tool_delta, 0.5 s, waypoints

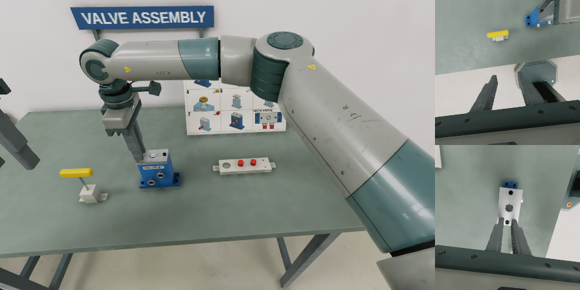R -224 418 408, 0 100 0, 4 0 -100, 17. L -354 262 234, 0 100 0, 100 0 8, 48. Camera 558, 0 69 73, 100 0 0

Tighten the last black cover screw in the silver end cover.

R500500501500500363500 L500500500
